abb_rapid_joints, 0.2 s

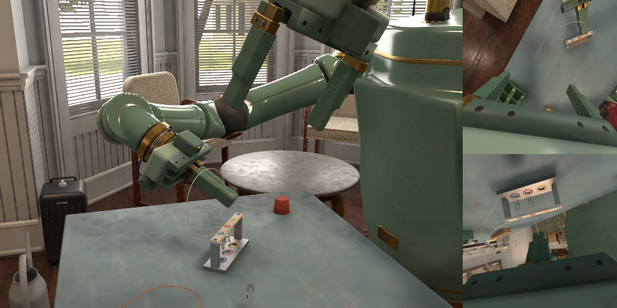R joints 81 9 -59 63 -105 126 54, 476 31 958, -67 55 -50, -64 -77 0, 0. L joints 109 56 -56 117 -128 128 -55, 479 234 1134, 38 -20 -90, -89 -34 -30, 110. Torso joints 235. Camera 653 650 1219, -27 -92 -29, -96 28 0
T_ROB_R: MoveAbsJ [80.9,9.0,-59.1,62.9,-105.4,126.2,53.7], vmax, fine, tool0;
T_ROB_R: g_MoveTo 0.0;
T_ROB_L: MoveAbsJ [109.4,56.0,-56.0,116.7,-128.5,127.9,-55.4], vmax, fine, tool0;
T_ROB_L: g_MoveTo 110.0;
Set_torso [234.7];

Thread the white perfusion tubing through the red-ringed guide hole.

! wait
